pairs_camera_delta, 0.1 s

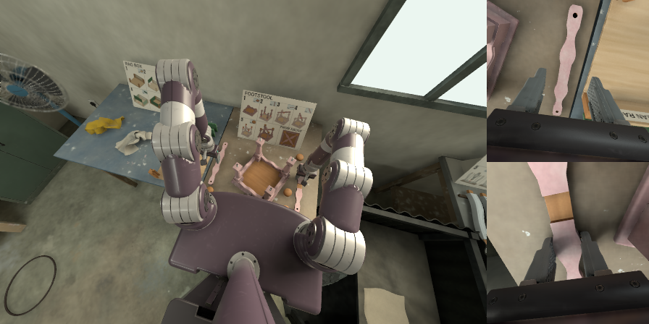R 341 95 961, 0 45 89, -97 -23 12, 37. L -168 -16 869, -1 45 89, -96 -24 11, 60. Base. Camera 1675, 0 -45 -89

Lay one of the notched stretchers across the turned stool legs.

R: position x=+1 y=-6 z=-14 grip=-37 | L: position x=-1 y=-2 z=-2 rotation rx=-0.1 ry=-3.1 rz=+1.6 grip=+4 | base forward=+0 left=+0 turn_left=+0.0
